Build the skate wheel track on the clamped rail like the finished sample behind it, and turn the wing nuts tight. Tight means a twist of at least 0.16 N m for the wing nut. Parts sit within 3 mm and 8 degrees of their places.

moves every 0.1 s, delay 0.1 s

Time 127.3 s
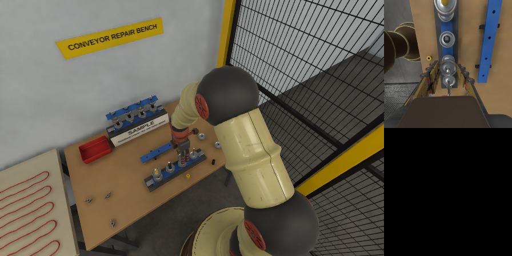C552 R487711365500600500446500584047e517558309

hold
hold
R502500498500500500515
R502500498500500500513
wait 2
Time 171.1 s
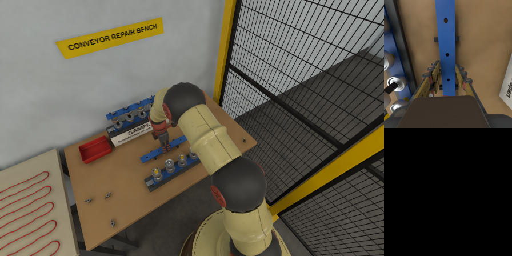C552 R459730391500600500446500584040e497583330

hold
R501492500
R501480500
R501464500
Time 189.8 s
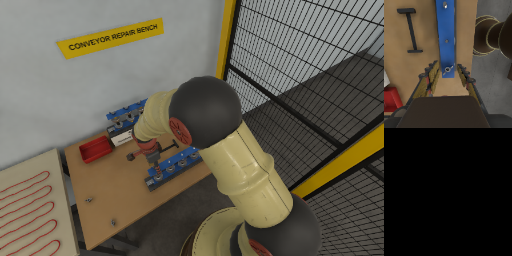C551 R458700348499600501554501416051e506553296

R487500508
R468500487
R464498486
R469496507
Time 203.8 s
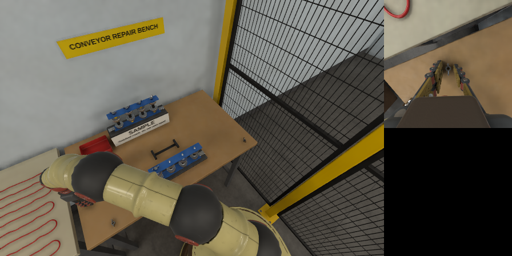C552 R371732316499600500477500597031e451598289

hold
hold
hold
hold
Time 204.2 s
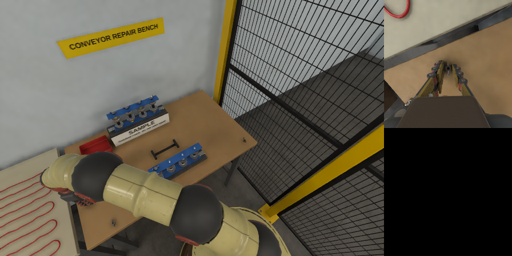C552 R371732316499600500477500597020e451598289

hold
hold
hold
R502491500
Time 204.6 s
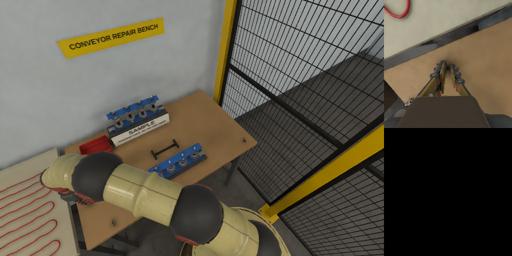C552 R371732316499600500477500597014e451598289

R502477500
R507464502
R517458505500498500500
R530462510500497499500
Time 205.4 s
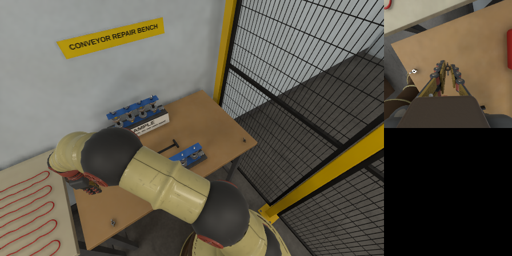C552 R392709325499600500469499595014e469574291

R548478517500496499500
R548478518500495499500
R548478518500495499500
R549479518500495499500
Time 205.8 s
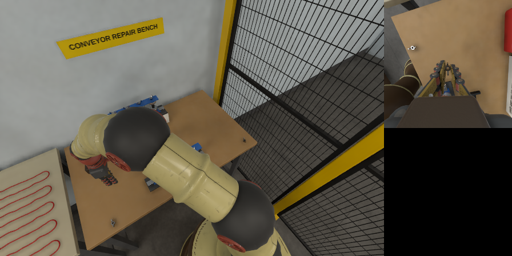C552 R412700332499600500463499593014e483563292

R549479518500495499500
R549481518500496499500
R550484518500496499500
R551490518500495499500
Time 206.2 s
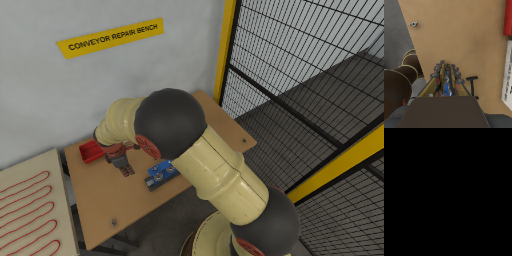C552 R432693340498600500457499590014e497555292

R551495519500495499500
R551498519501496499500
R552498519501496499500
R552499519501495499500
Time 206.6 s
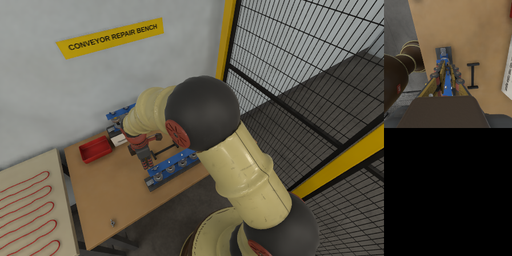C552 R453692348499600500451499587014e508551293

R550501519500495499500
R541506515500496499500
R528512510
R515513505
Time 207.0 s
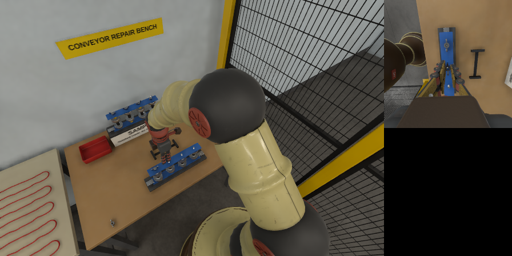C552 R469695355499600500446500584014e514551296

R506507502
hold
hold
hold
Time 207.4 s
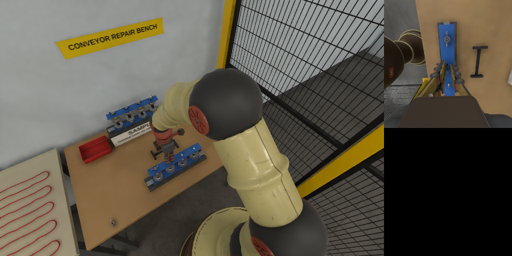C552 R471697355500600500446500584014e514551297

hold
R500499500
R500500500
R501501500
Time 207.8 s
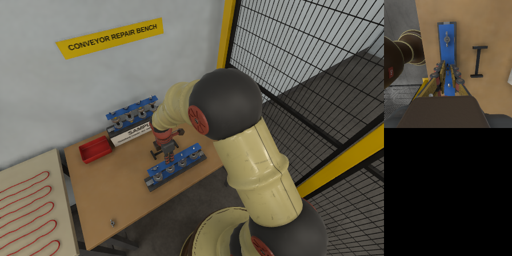C552 R471697355500600500446500584014e514551297

R501503499
R501504499
R501504499
R502503499
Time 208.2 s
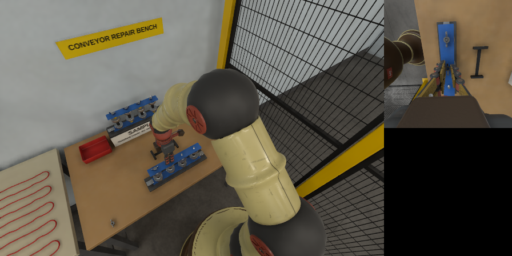C552 R471699355499600500446500584014e513552298

R502501499
hold
hold
R502500499500521500500
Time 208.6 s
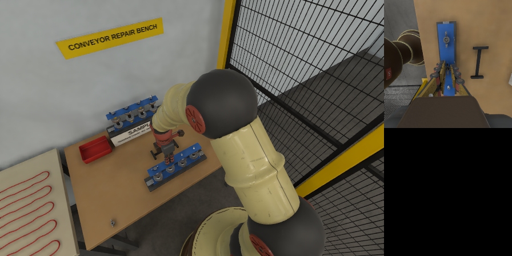C552 R471700356499600500446499584014e513553298

R502500499500543499500
R502500499500553499500
R502500499500554500500
R502499499500553500500
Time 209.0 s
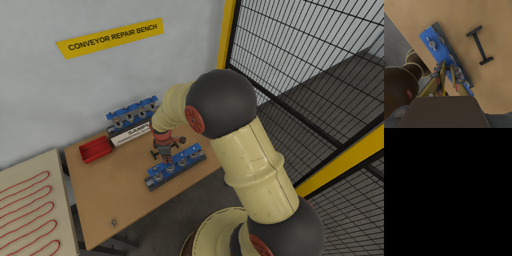C552 R471700356500600501503499600013e513553298

R502499499499553500500
R502499499499553500500
R502499499500553500500
R502499499500553500500
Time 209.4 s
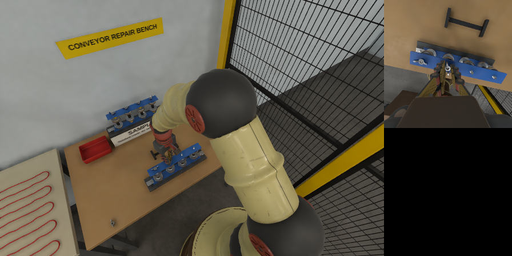C552 R471700356500600500579500561013e513553298

R501499499500553500500
R501499499500553500500
R501499499500553500500
R501499499500553500500
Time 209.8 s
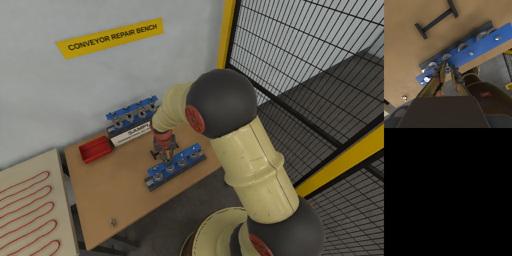C552 R471700356500600500600500497013e513553298

R501499499500553500500
R501499499500553500500
R501498499500549500500
R501498499500531500500
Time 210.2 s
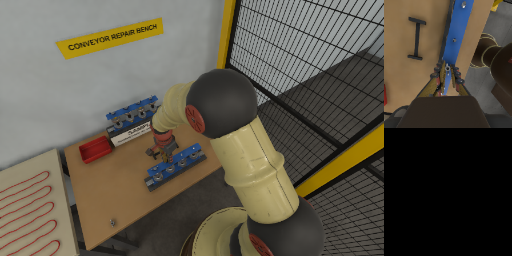C552 R471700356500600500569500427013e513552299

R501498499500512500500
hold
hold
R501498500500500500537
hold
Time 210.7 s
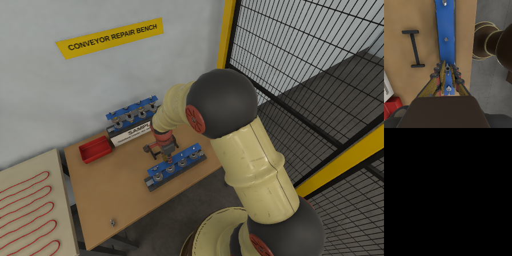C552 R471700355500600500554500416013e513552298

hold
hold
R502499499
hold
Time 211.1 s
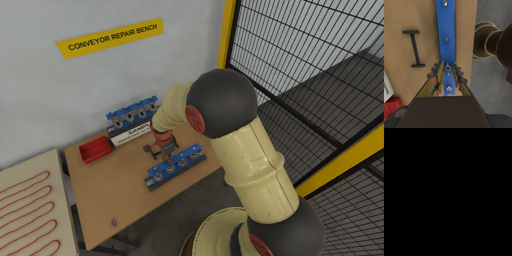C552 R471700356500600500554500416032e513552298

hold
hold
R499498499
R490498498
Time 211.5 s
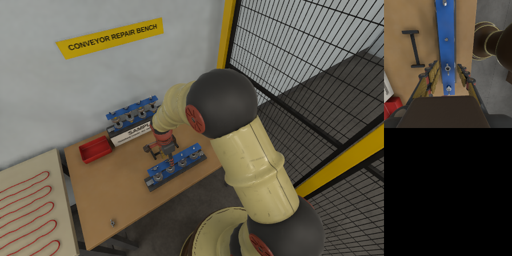C552 R471700355500600500554500416051e513552298

R481498499
R477498512
R481499522
R499499502
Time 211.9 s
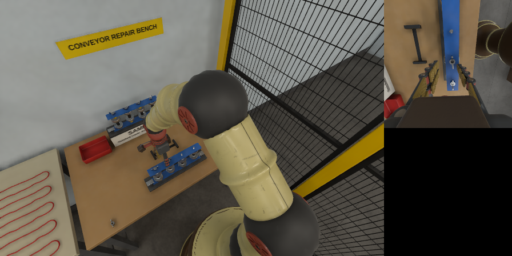C552 R463700359500600500554500416051e508555303

R518498478
R537497484
R543497509
R525499522
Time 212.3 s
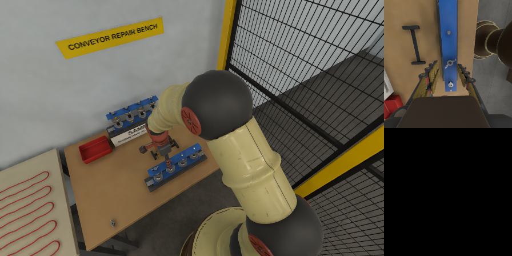C552 R470700355500600501554501416051e513552298

R500501518
R476500499
R465499483
R467497494
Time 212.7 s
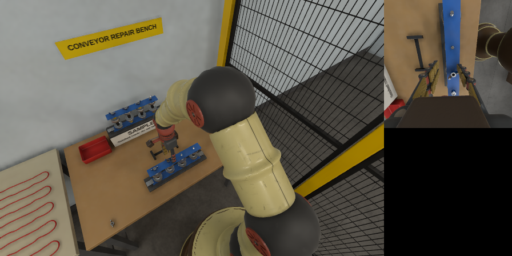C552 R469700358500600500554500416051e510554299

R478497510
R499498498
R518499479
R537498486
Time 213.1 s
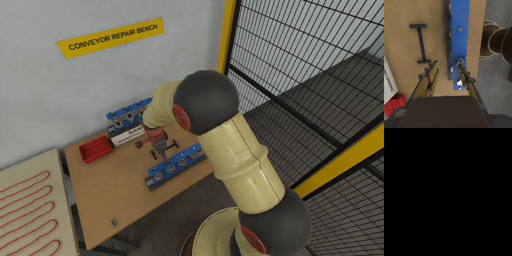C552 R463700359501600500554500416051e509555301

R543497510
R525498521
R500500517
R476500498
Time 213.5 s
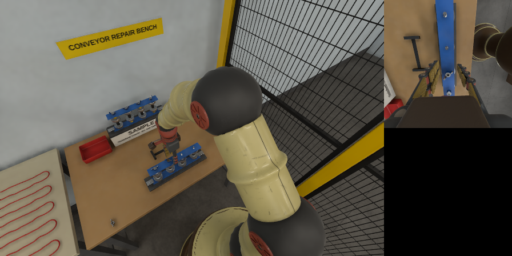C552 R475700360499600500554501416051e514553301

R465499483
R466497495
R478498511
R499499498
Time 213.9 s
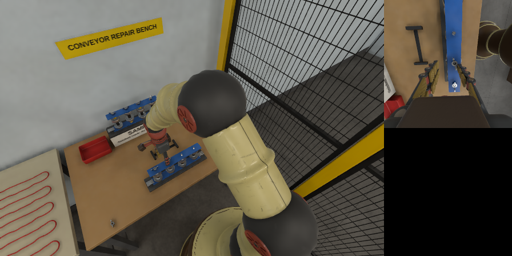C552 R464700358501600501554500416051e509555301

R518499478
R537498486
R543497510
R525498522
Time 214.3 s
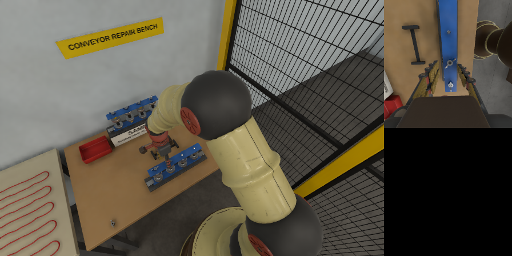C552 R472700356500600501554501416051e515552300

R500500517
R476500499
R465499483
R466497495
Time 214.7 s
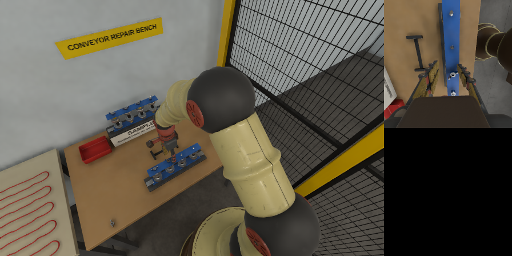C552 R469701358500600500554499416051e510554300

R478498511
R499499499
R518499479
R537498486
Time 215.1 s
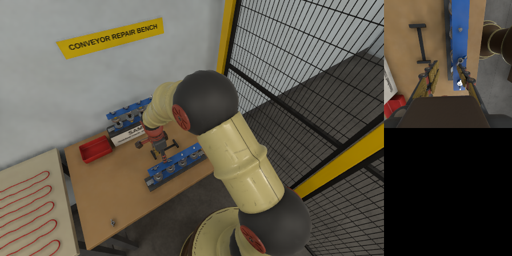C552 R463700359501600500554499416051e508555302

R543497509
R525498521
R500500517
R476500499
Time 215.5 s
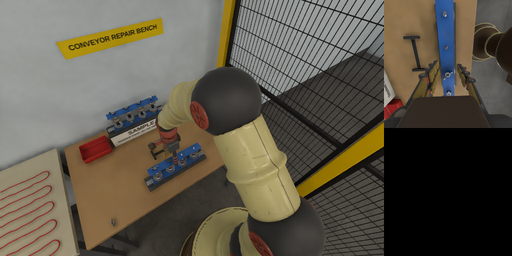C551 R475700360499600500554501416051e514553301

R465499483
R466497495
R478497511
R500499499
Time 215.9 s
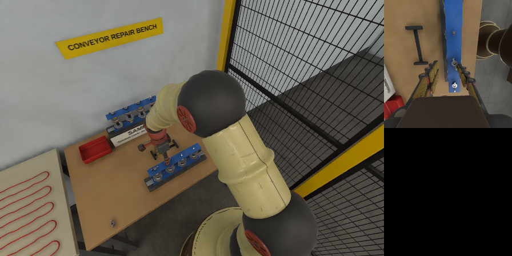C551 R463700359501600501554500416051e507556303

R519498478
R537498485
R542497510
R525499522
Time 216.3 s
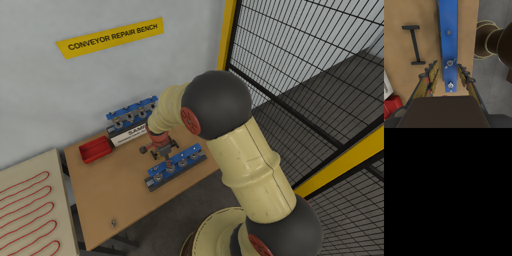C552 R472700356500600501554501416051e514552300

R500500517
R476500498
R465499483
R466497495
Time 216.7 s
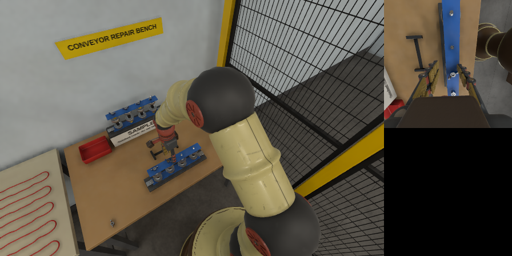C552 R471701359500600499554499416051e511554301

R478497511
R499499499
R518499478
R537498486
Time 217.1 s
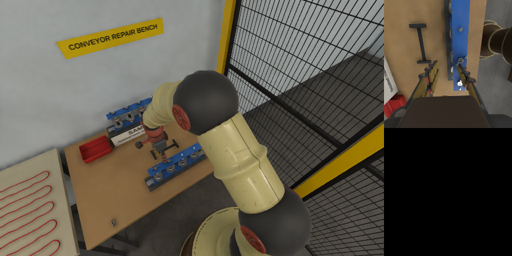C552 R464701357501600500554500416051e510554299

R543497510
R525498522
R500500517
R476500498
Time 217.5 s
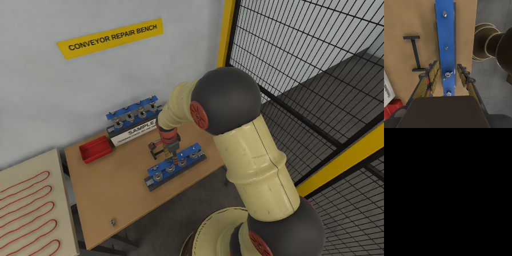C552 R475700361499600500554501416051e513554302

R465499483
R466497495
R477498511
R499499498
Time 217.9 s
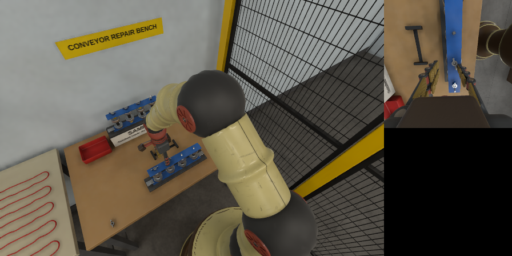C551 R463701359501600500554500416051e507556303

R519498478
R537498486
R543497510
R525499522
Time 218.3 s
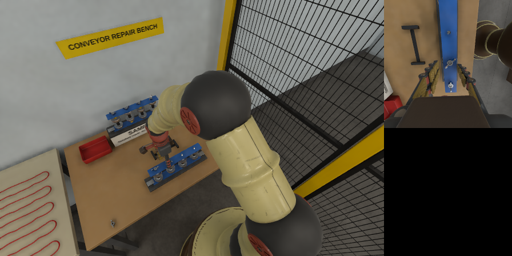C552 R470701355500600501554500416051e513553298

R500500517
R476500498
R468499481
R486497481
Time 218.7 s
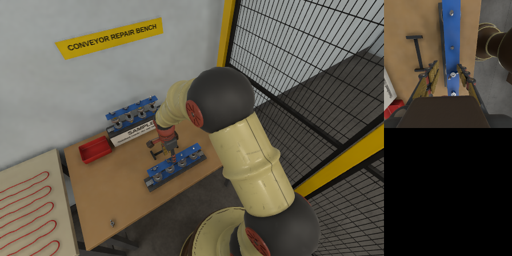C552 R471701359500600499554500416052e511554301

R511497489
R518498496
hold
hold
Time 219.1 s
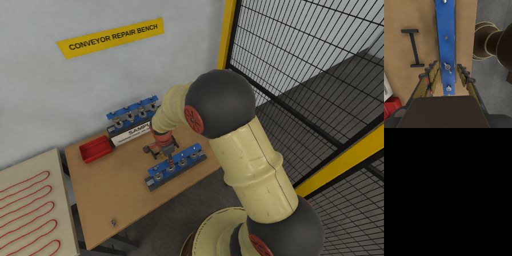C552 R471701355500600500554500416051e513553299

hold
hold
hold
R502498500500500500460
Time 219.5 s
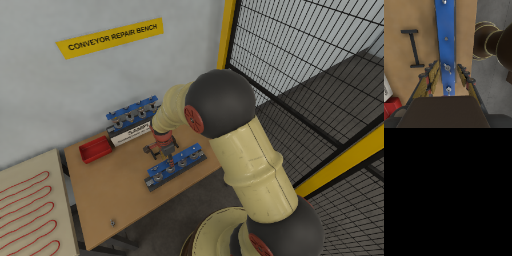C552 R471701355500600500554500416051e513553299

R502499500500500500460
R502499500500500500460
hold
R501498499500500501460
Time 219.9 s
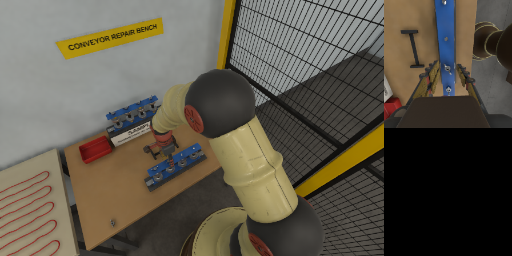C552 R471701355500600500554500416047e512553299

hold
hold
hold
hold
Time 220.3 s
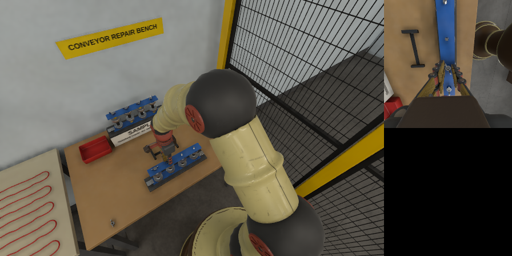C552 R471701355499600500554500416016e513553299

hold
hold
hold
hold
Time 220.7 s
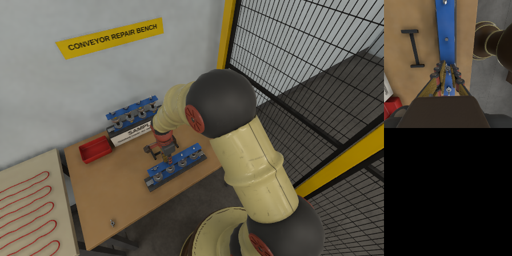C552 R471701355499600500554500416013e513553299

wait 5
R502498499500508500500
R501498499500521500500
R501498499500531499500
R501498499500535500500
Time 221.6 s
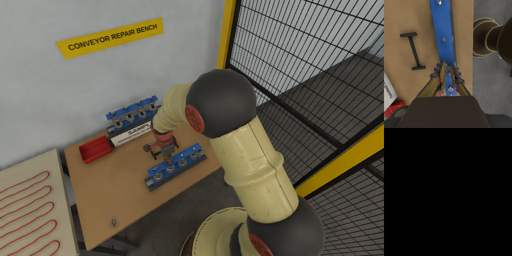C552 R471701355499600500543500410013e513553299

R502498499500528500500
R502498498500515500500
hold
hold
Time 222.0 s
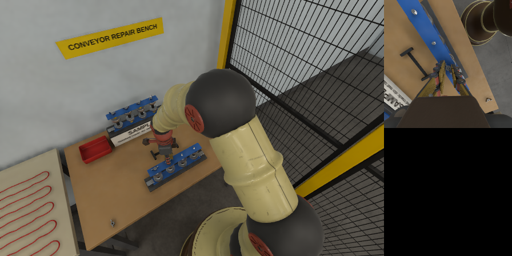C552 R471701355500600500508500400017e513553298

R502499497500502500527
hold
hold
hold
hold
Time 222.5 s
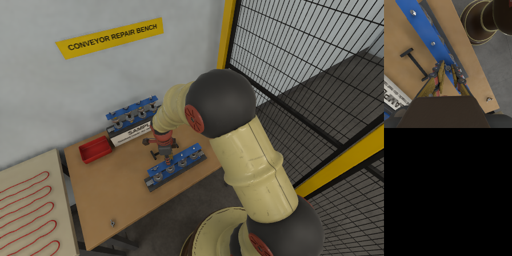C552 R471701355500600500507500400025e513553299

hold
hold
hold
R501498500501497500500
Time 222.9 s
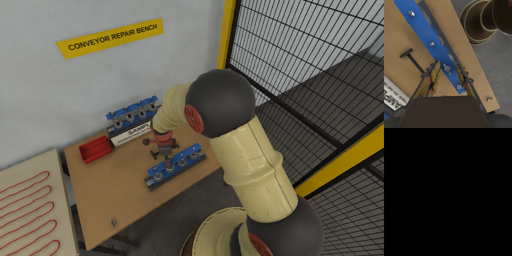C552 R471701355500600500507500400044e512553299

R501497500501478500500
R502497499500458500500
R502497499500449500500
R501497499500448501500
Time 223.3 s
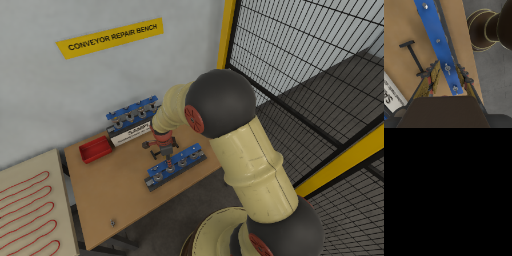C552 R471701355500600500546500411044e513553299

R501497499500447501500
R501497500500447500500
R502497500500447500500
R501497499500447500500
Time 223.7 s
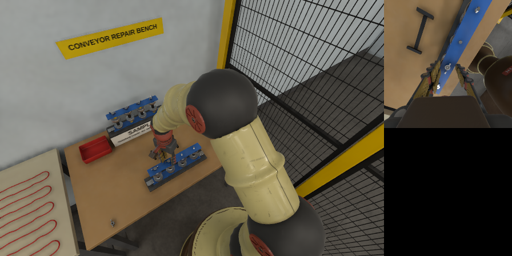C552 R471700355500600500592500461044e513553298

R501497499500448500500
R501497499500448500500
R502497499500447500500
R502497499500447501500
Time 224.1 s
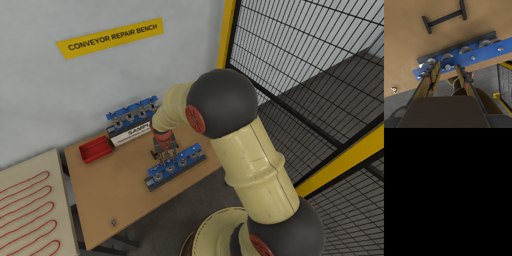C552 R471699355500600500589500546044e513552298

R501497500500447501500
R501497500500447500500
R501497499501447500500
R501497499501447501500
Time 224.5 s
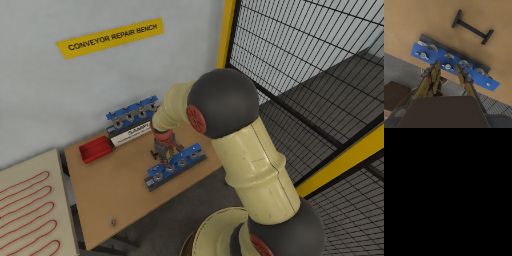C552 R471699355500600500530500595044e513552298

R502497499500447501500
R502497499500448500500
R501497500500448500500
R500496499500450500500
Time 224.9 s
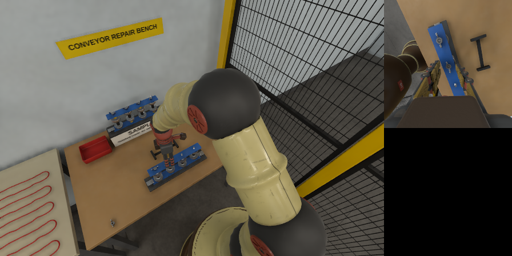C552 R471698355500600500454500589044e513552298

R497488495500464500500
R492481490501479500500
R482485479501485501500
R474494469500484500500
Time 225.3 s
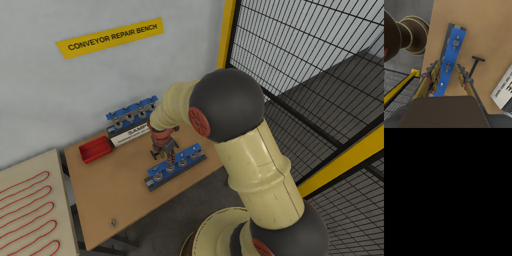C552 R469694353500600500420500560044e514550294

R469499466499483500500
R467499466499483500500
R468499466499483501500
R469498466500483501500
